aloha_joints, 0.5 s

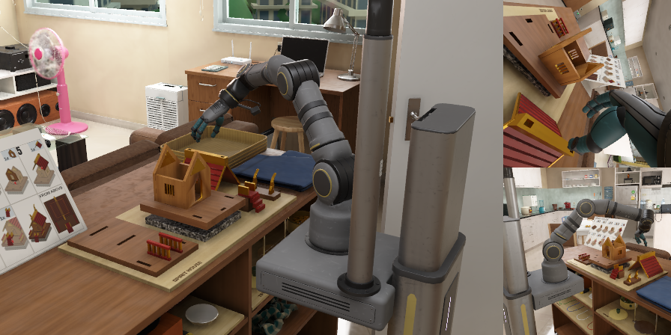R joints 26 35 -11 72 55 74 -132, 560 -172 191, 41 -7 -91, 29 96 6, 48, tips 12 9 105, 20 70 106, 6 69 106. Torso joints 539. Base. Camera -419 1183 728, 48 -80 -36, -86 -52 0
[0.449, 0.606, -0.199, 1.262, 0.963, 1.291, -2.311, 0.59, 0.012, 0.009, 0.105, 0.020, 0.070, 0.106, 0.006, 0.069, 0.106, 0.539, 0.000, 0.000, 0.000]

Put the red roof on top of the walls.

[0.521, 0.846, -0.152, 0.995, 0.918, 1.436, -2.556, 0.60, 0.012, 0.009, 0.105, 0.020, 0.069, 0.106, 0.006, 0.068, 0.106, 0.539, 0.000, 0.000, 0.000]
